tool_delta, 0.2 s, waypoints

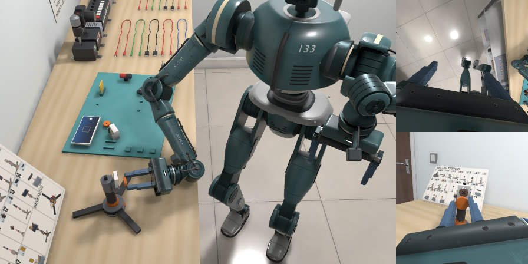R -208 911 687, -92 -19 -33, -26 -33 91, 29. L 312 653 531, 0 100 0, -85 0 53, 110. Base. Camera 1025, 0 71 70, 100 0 0

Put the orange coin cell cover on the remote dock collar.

R512505509500500500471 L500500500 B499500500
